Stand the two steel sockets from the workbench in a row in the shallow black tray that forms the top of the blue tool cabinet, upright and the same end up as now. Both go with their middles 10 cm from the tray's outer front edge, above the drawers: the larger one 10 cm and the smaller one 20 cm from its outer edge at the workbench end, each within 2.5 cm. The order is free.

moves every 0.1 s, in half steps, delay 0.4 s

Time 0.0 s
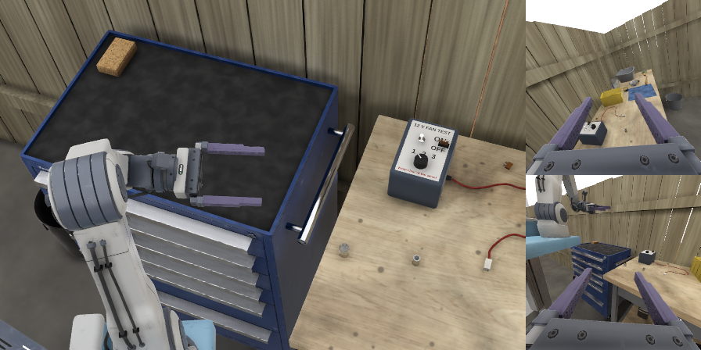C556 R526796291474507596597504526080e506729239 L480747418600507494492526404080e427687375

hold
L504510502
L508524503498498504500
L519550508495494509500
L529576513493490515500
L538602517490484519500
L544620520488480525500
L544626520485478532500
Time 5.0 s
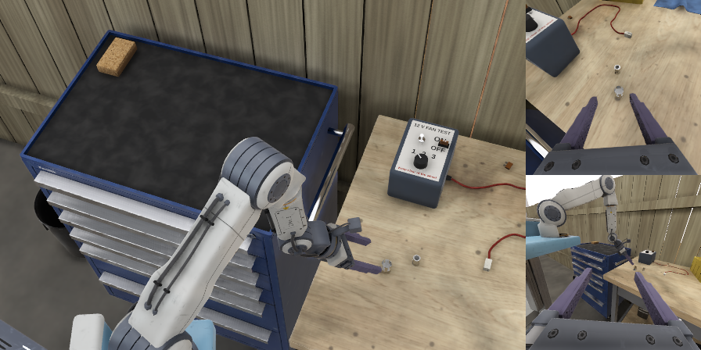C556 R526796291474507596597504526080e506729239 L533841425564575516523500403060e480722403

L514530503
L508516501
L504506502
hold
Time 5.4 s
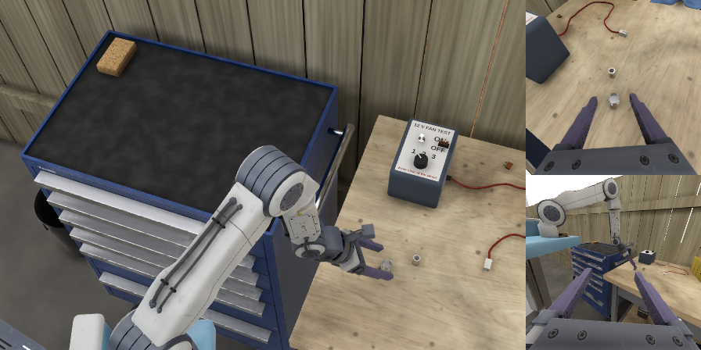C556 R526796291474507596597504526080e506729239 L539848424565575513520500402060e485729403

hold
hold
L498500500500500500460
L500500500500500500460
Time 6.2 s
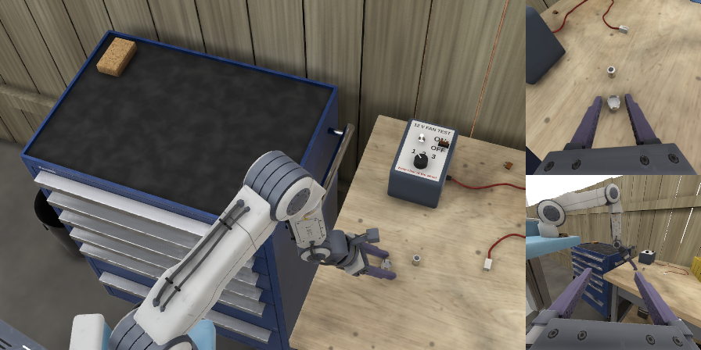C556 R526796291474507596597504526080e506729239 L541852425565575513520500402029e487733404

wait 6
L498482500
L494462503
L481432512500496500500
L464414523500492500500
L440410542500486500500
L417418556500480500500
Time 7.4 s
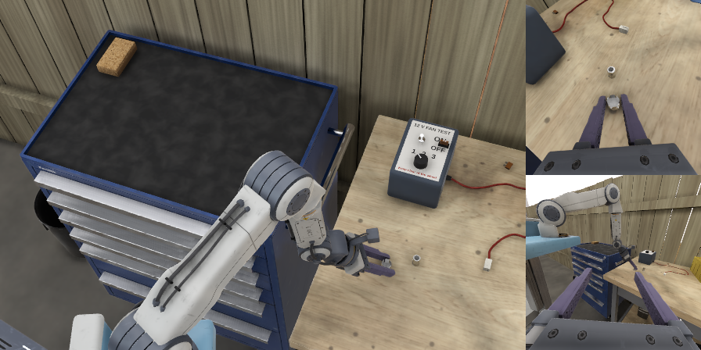C556 R526796291474507596597504526080e506729239 L541851425565575513520500402028e487732404

L400434567500472500500
L390446572500468500500
L384456575500466500500
L381462577500464500500
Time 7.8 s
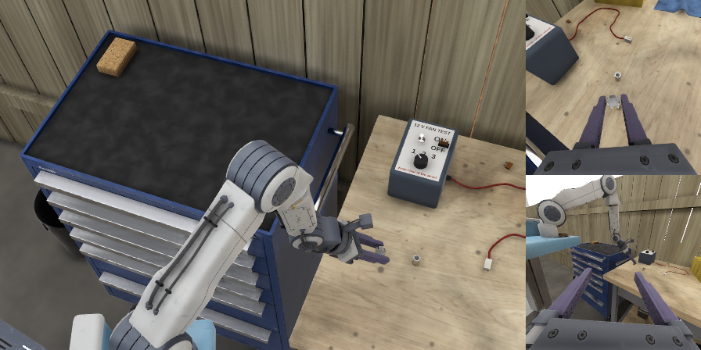C556 R526796291474507596597504526080e506729239 L536839428564575516524500403028e480721402

L379466577500462500500
L379470577500462500500
L379474579500462500500
L379480579500462500500
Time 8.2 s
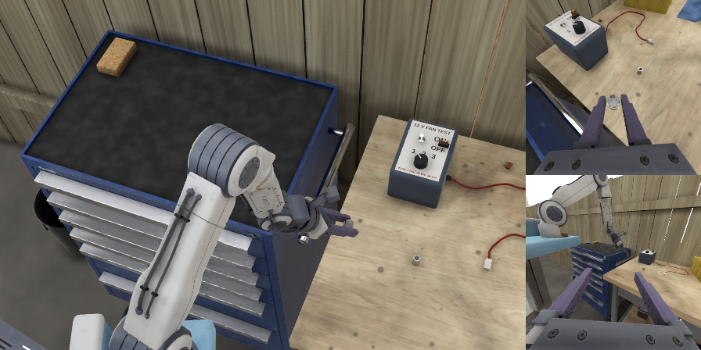C556 R526796291474507596597504526080e506729239 L518828440561575527540500408028e466711403

L377486580500464502500
L379494577500466502500
L384508573500472502500
L396526566500476500500
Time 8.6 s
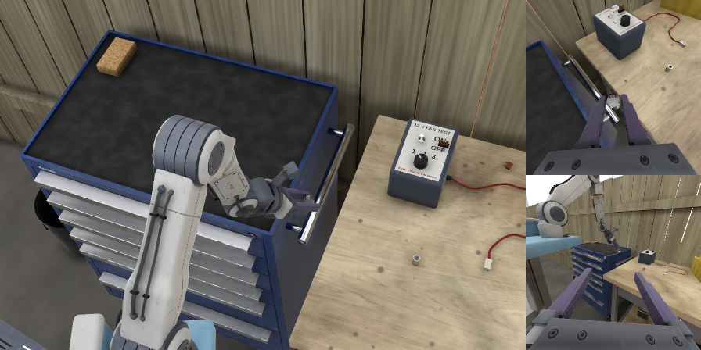C556 R526796291474507596597504526080e506729239 L497823453554575539559500419028e454706405

L418544552502482500500
L445554535502488500500
L470552519
L487540507
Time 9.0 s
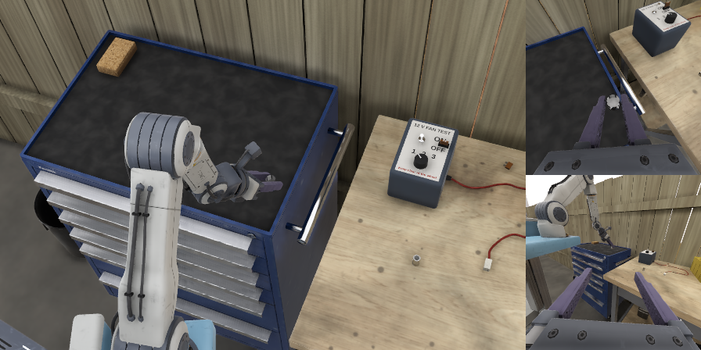C556 R526796291474507596597504526080e506729239 L477822466545575549574500433028e443706408

L494524503
hold
hold
hold
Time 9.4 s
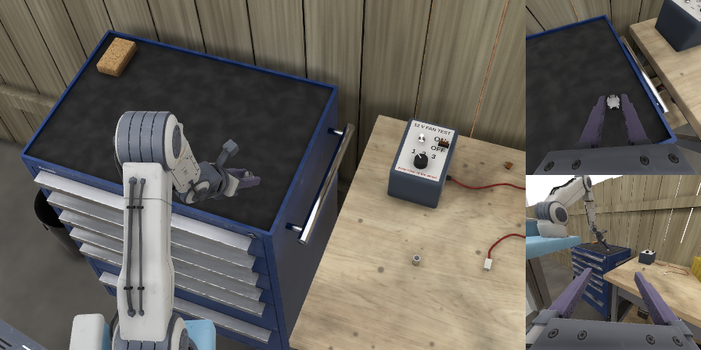C556 R526796291474507596597504526080e506729239 L465830473541575553579500439028e438713415

L500510500498498500500
L500518500
L502522500
L502520498
hold
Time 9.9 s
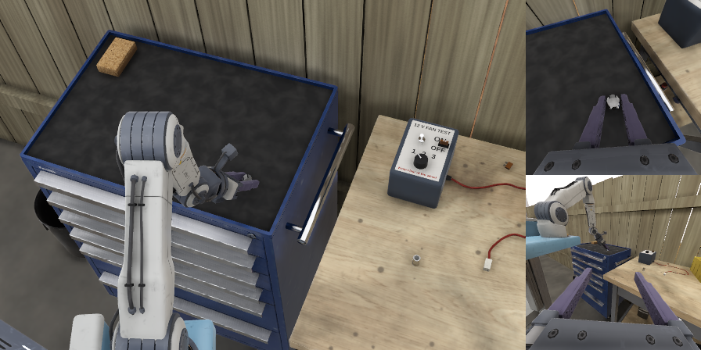C556 R526796291474507596597504526080e506729239 L465833474540575553579500439028e437716417

hold
hold
L498500500
hold
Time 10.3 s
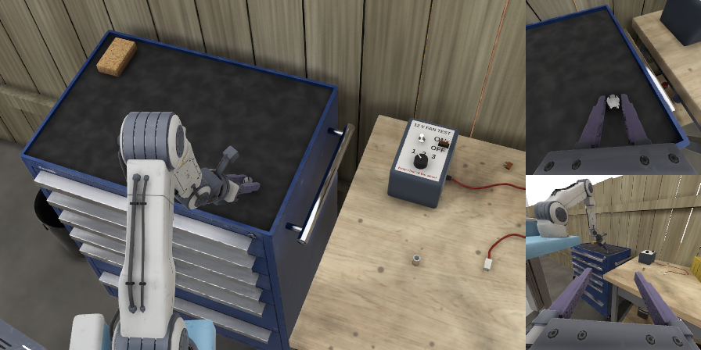C556 R526796291474507596597504526080e506729239 L465836474540575553580500440028e438718418

L498500500500500500529
L500500500
hold
hold
hold
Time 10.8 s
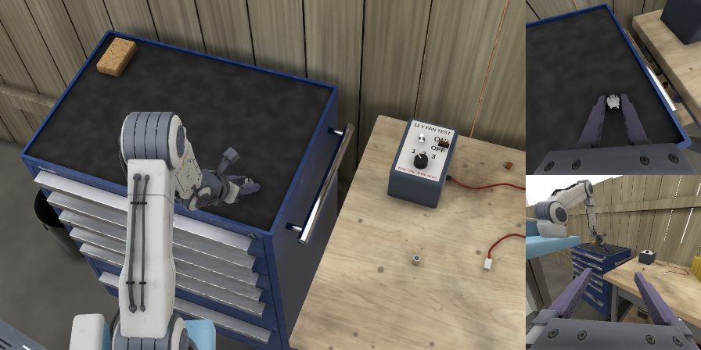C556 R526796291474507596597504526080e506729239 L465837474540575553580500440028e438719419

hold
L500482500
L500462500
L504434498500502500500
L513420493
L534424481500506500500
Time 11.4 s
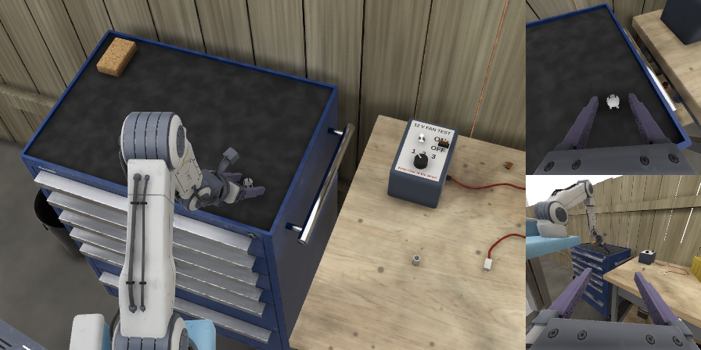C556 R526796291474507596597504526080e506729239 L465837474540575553580500440057e438719419

L557442467500510500500
L588466450500518500500
L609484438500522498500
L624500428500526498500
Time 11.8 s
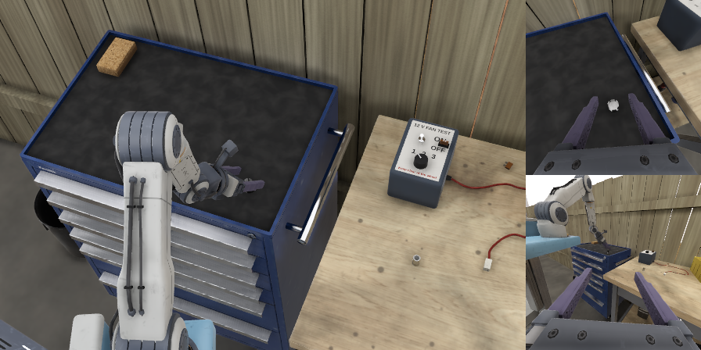C556 R526796291474507596597504526080e506729239 L465828473540575552579500439057e438712414

L628510424500530498500
L630516424502532498500
L628520424502534498495
L628524424502534498500
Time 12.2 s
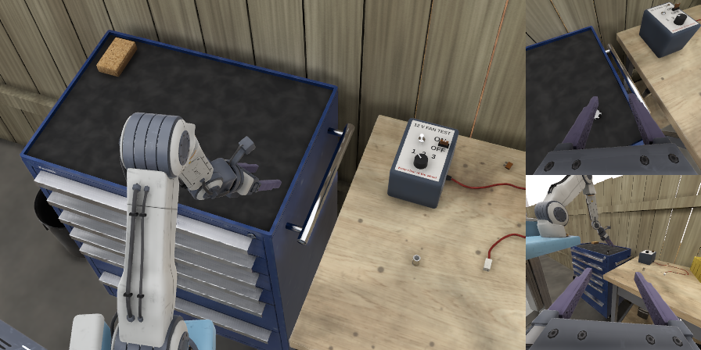C556 R526796291474507596597504526080e506729239 L478820466544575549574500433057e444705406

L628524424500534498500
L626526424500534498500
L626524424500532498500
L626526426502532498500
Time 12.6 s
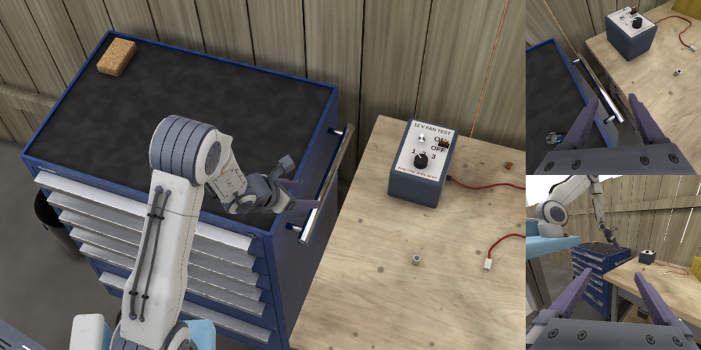C556 R526796291474507596597504526080e506729239 L500822453553574541561500421052e456706404

L626528428502530498500
L621536435500526500500
L610546446500522500500
L591554462500516500500
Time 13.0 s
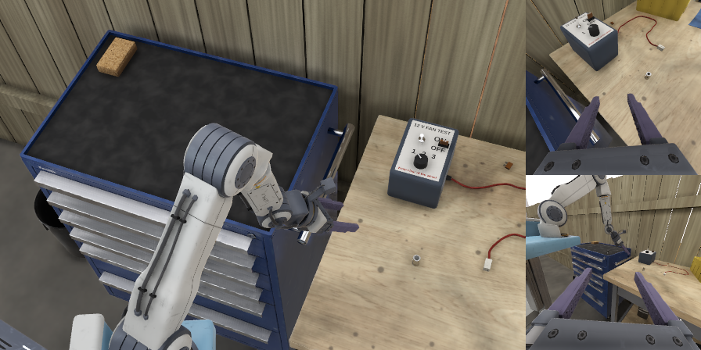C556 R526796291474507596597504526080e506729239 L522827441561574530544500410052e468711401

L570556477500510498500
L545548490
L528536495
L514520499
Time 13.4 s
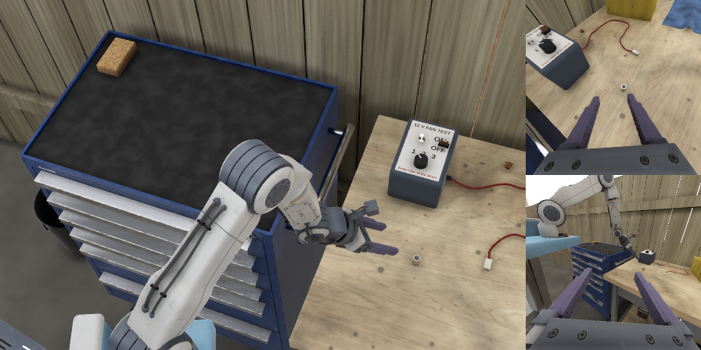C556 R526796291474507596597504526080e506729239 L542833429565574520530500404052e481718398

hold
L502502500
hold
hold
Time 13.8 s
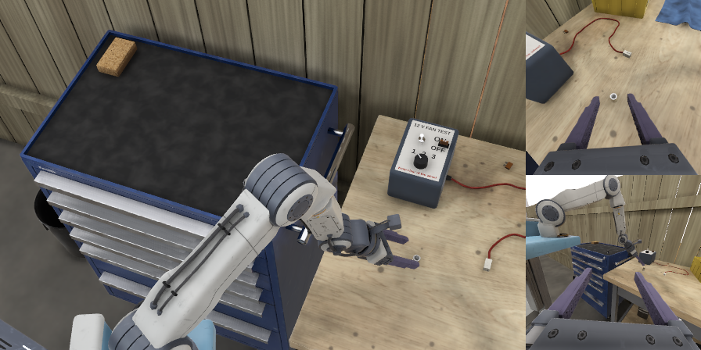C556 R526796291474507596597504526080e506729239 L552841427566573517525500403052e489727398

L507514505
L515528507
L521544510
L523546508
L519540508
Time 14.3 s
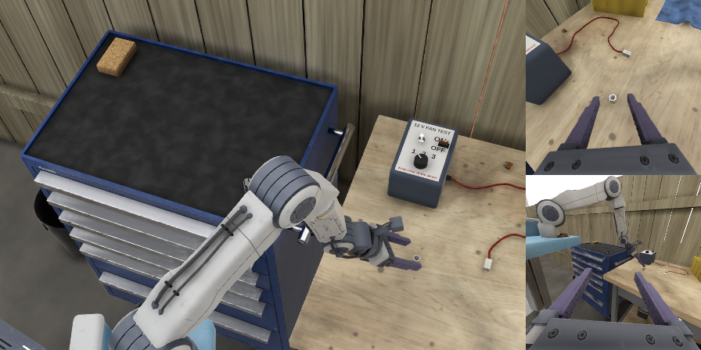C556 R526796291474507596597504526080e506729239 L553842426566573517525500403052e489728398

L514530505
L508518503
hold
hold
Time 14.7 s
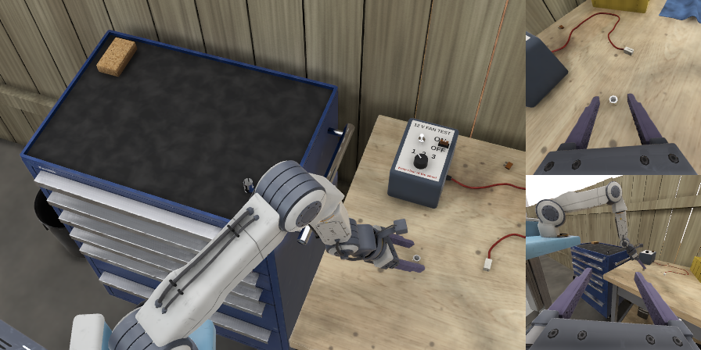C556 R526796291474507596597504526080e506729239 L556848428566573517525500403052e492734399

hold
L500500500500502500460
L500500500500502502460
L500500500500500502463
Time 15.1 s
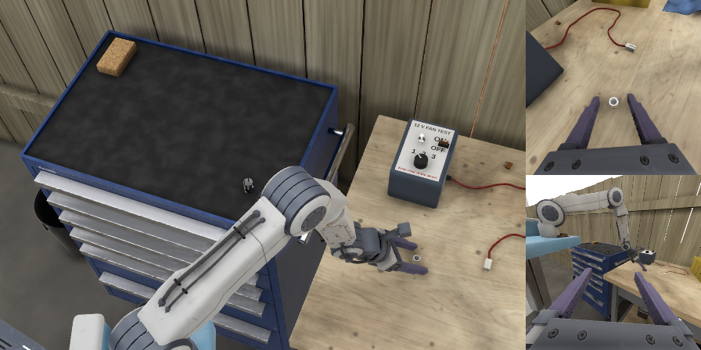C556 R526796291474507596597504526080e506729239 L558852428566573517525500403052e493738400

hold
hold
hold
L498482502
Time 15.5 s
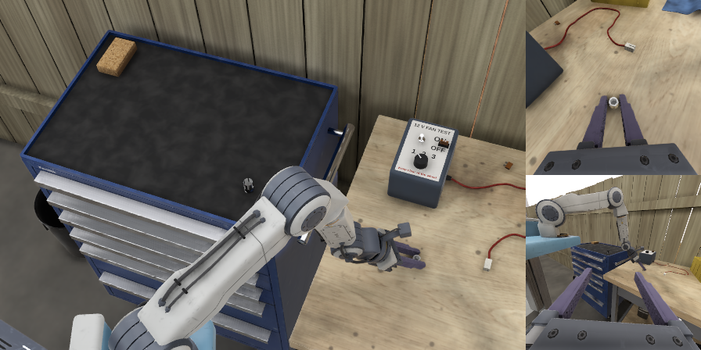C556 R526796291474507596597504526080e506729239 L558853428566573517525500403015e493738400

L492462505
L473434513500498498500
L450420523500494500500
L423418535500488500500
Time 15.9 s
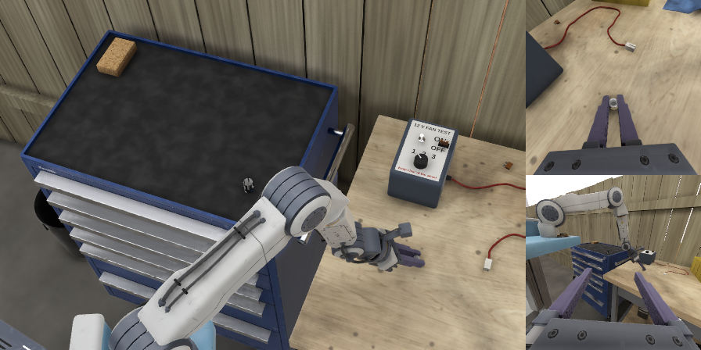C556 R526796291474507596597504526080e506729239 L558853428565574517525500403014e494738400

L402426547500482500500
L385440555500478500500
L377452559500476500500
L373460562500474500500
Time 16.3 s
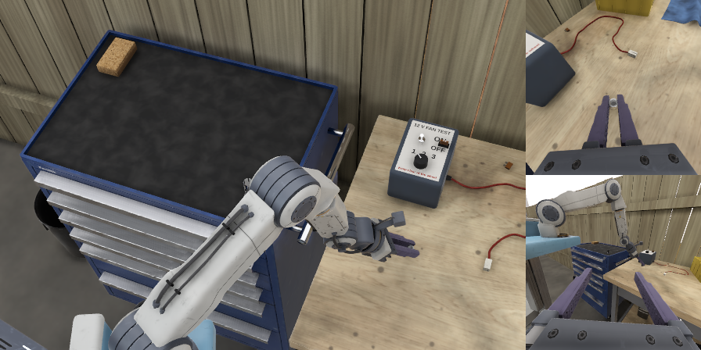C556 R526796291474507596597504526080e506729239 L553842431566573518527500404014e489730399

L371466562500472500500
L371470564500470500500
L369472564500468500500
L369472564500468500500
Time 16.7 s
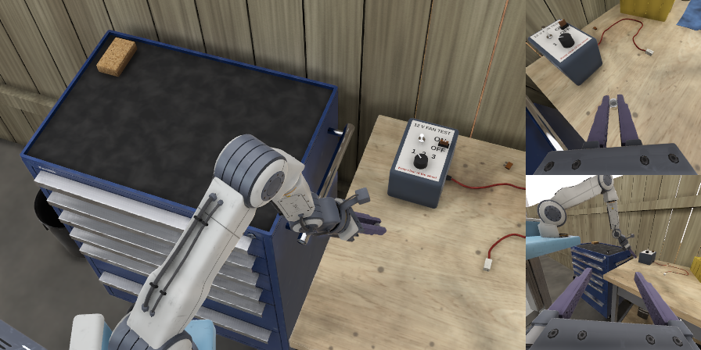C556 R526796291474507596597504526080e506729239 L534832440563573527539500408014e477718402

L369472562500468500500
L369474562500466500500
L369476564500466500500
L367478564500466502500
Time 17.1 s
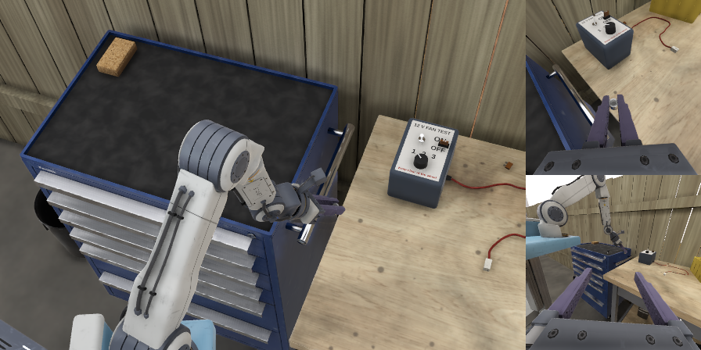C556 R526796291474507596597504526080e506729239 L512826451557573537555500416014e464712405

L367478564500468502500
L365482563500470502500
L365486563500470500500
L365494563502472500500
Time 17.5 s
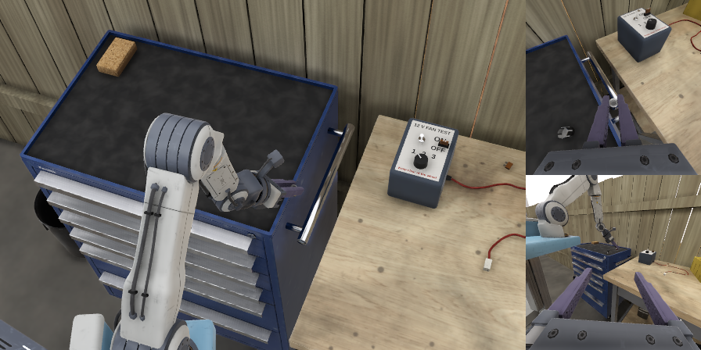C556 R526796291474507596597504526080e506729239 L489822462550573547570499428014e451707407

L369506562500474500500
L379526557500478500500
L392544550500480500500
L421562535500486500500
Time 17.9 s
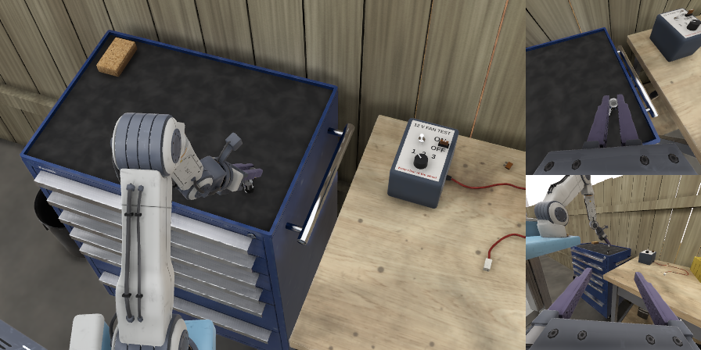C556 R526796291474507596597504526080e506729239 L466819472540573555581499442014e439705407

L448568525500490500500
L475560512
L488544505
L496524500
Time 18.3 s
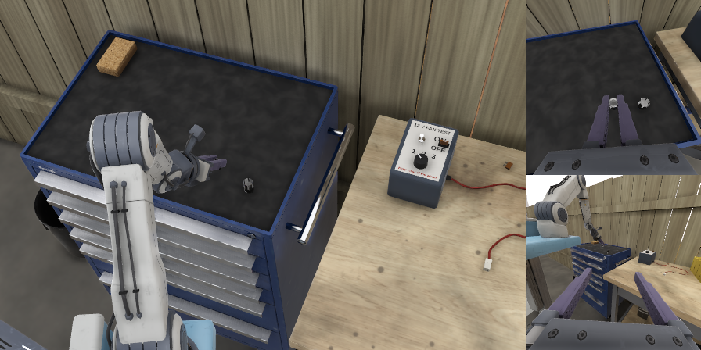C556 R526796291474507596597504526080e506729239 L446824482533573560588499453014e429710412

hold
hold
hold
L500508500500500502500
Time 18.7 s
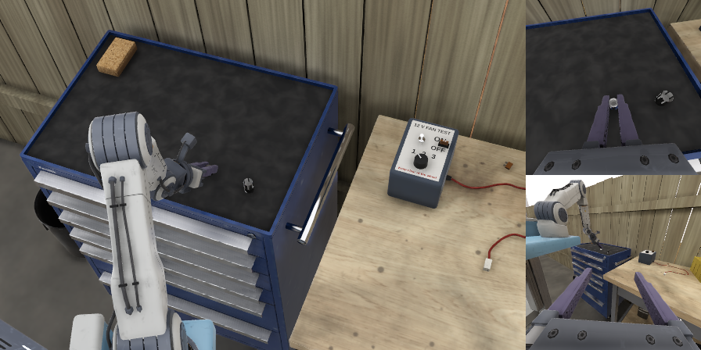C556 R526796291474507596597504526080e506729239 L441833484531573561590499455014e425718418

L500516500
L500522500
L500518500
hold
hold
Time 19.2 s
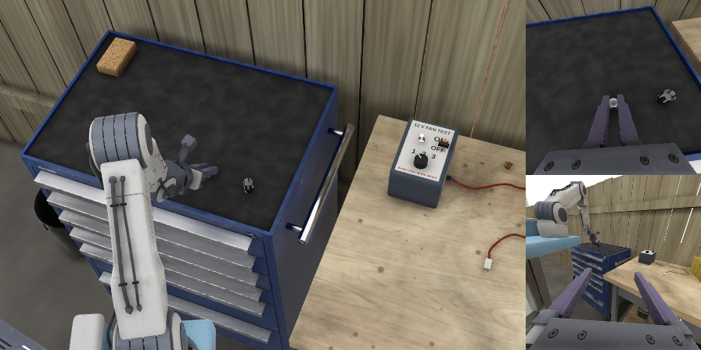C556 R526796291474507596597504526080e506729239 L441835484531573561590500456014e425719419

hold
L500500500500500500535
hold
hold
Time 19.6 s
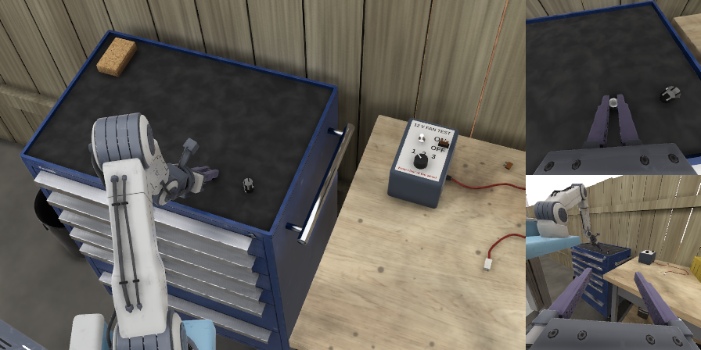C556 R526796291474507596597504526080e506729239 L441838484530573561590500455014e425722421

hold
hold
hold
L500484500
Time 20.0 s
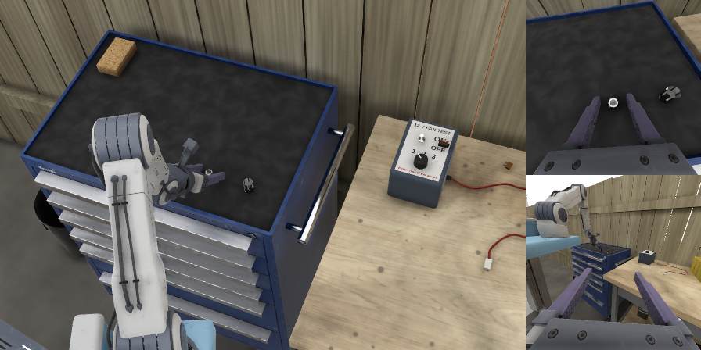C556 R526796291474507596597504526080e506729239 L441838484530573561590500455049e425722421

L498466498
L498436496
L495414492
L495400488
L493402485
L493420485
L495442486
